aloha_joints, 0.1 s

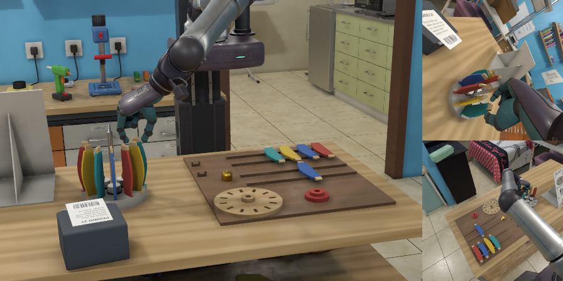R joints -3 77 -51 50 7 67 66, 624 -293 148, -31 -4 -95, 0 -100 4, 15, tips 15 26 124, 15 68 126, 6 44 72, -10 42 63, -22 40 57. Torso joints 829. Base. Camera 1966 -395 561, -93 20 -30, 21 98 -3
[-0.057, 1.350, -0.885, 0.864, 0.128, 1.162, 1.158, 0.15, 0.015, 0.026, 0.124, 0.015, 0.068, 0.126, 0.006, 0.044, 0.072, -0.010, 0.042, 0.063, -0.022, 0.040, 0.057, 0.829, 0.000, 0.000, 0.000]

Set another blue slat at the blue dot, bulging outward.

[-0.063, 1.341, -0.886, 0.874, 0.125, 1.157, 1.150, 0.15, 0.015, 0.026, 0.124, 0.015, 0.067, 0.125, 0.006, 0.044, 0.073, -0.010, 0.042, 0.065, -0.022, 0.040, 0.058, 0.829, 0.000, 0.000, 0.000]
